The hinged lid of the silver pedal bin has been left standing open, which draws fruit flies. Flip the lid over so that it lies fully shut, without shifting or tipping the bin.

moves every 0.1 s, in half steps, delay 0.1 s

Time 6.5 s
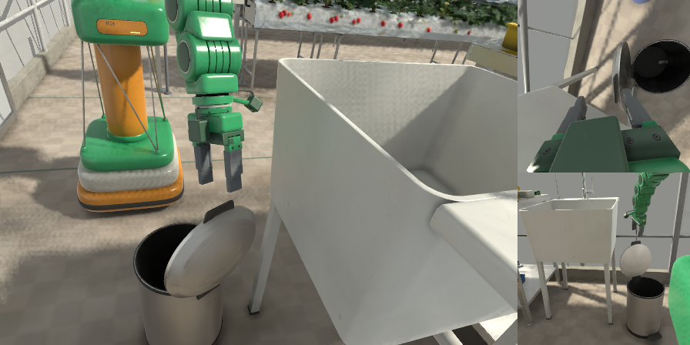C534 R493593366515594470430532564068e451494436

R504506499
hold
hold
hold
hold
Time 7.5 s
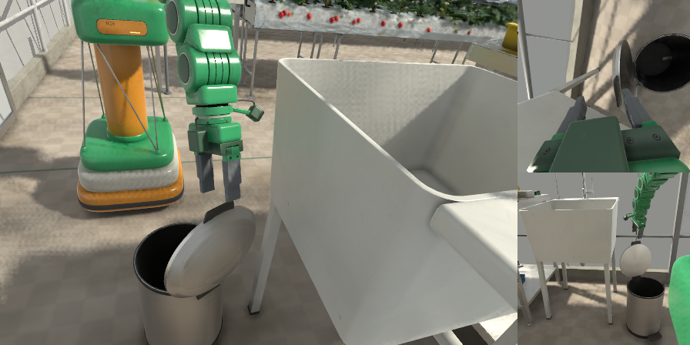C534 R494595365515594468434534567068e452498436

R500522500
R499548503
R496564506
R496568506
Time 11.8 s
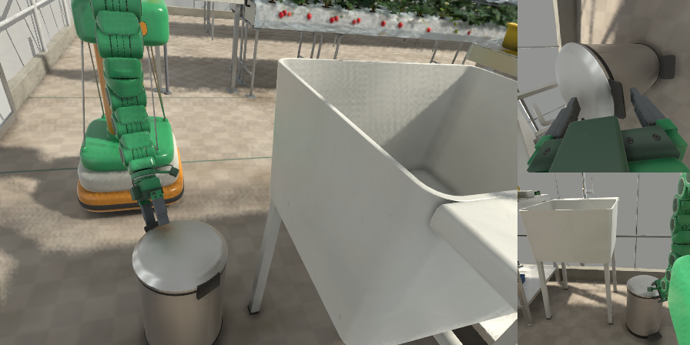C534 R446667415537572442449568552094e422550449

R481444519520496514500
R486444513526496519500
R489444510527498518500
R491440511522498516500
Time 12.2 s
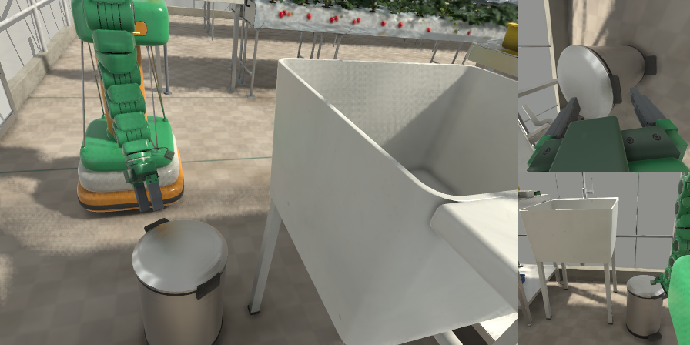C534 R441656420531582452442556559094e421533446

R494436506517498511500
R495460504
R497484499503500503500
R499496498
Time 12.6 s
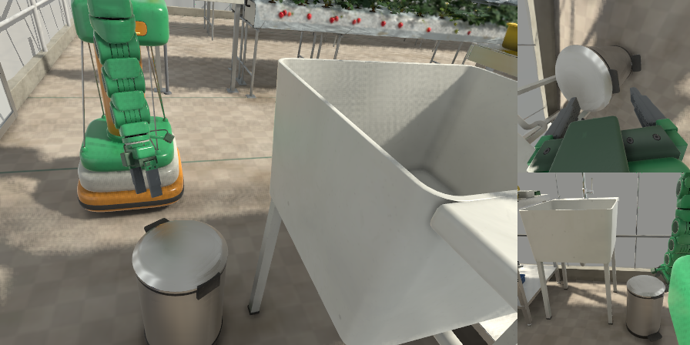C534 R440645422525589463437544564094e421517444

hold
hold
hold
hold
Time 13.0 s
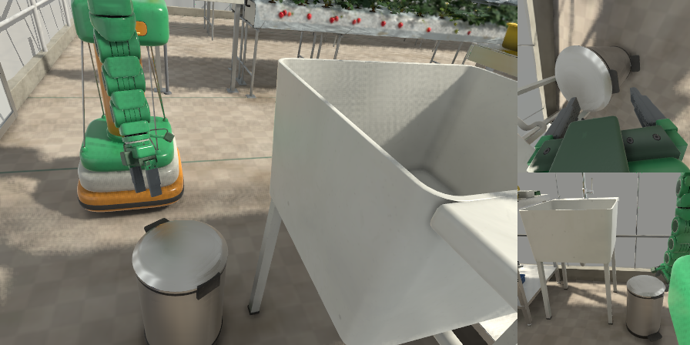C534 R440644422524590463437543564094e422516444

hold
hold
hold
hold
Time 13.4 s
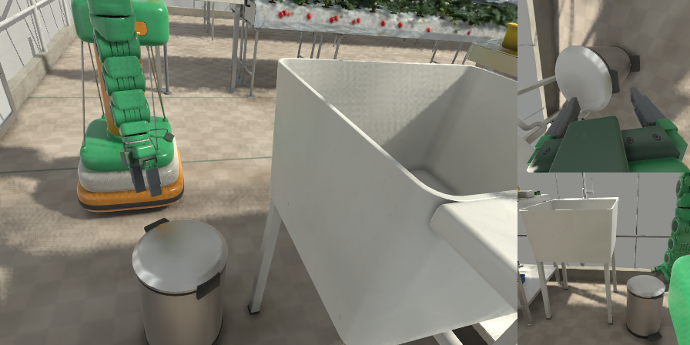C534 R440644422524590463437543564094e422516444

hold
hold
hold
hold
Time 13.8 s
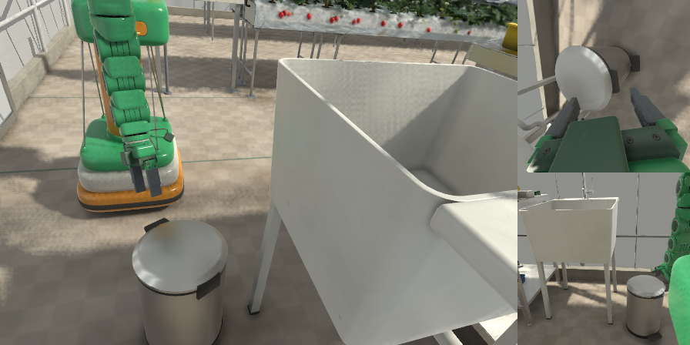C534 R440644422524590463437543564094e422516444

done
